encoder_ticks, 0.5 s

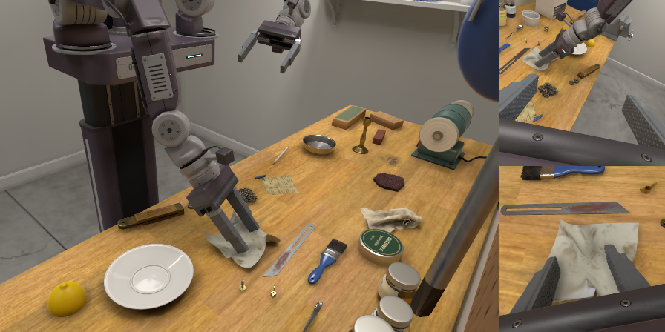R joints 9 74 84 126 22 28, 613 -194 918, 58 22 -79, 35 -94 0, 60. L joints 32 35 124 64 72 26, 382 123 1180, 21 -87 -44, -96 -27 8, 110. Torso joints 835. Camera 949 -640 1395, -53 69 -49, 77 63 6
2149,2895,3009,3478,2297,2371,60,2409,2445,3459,2776,2869,2348,110,835

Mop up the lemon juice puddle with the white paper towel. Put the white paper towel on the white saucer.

2087,2895,3013,3577,2283,2326,60,2410,2445,3460,2775,2869,2347,110,835
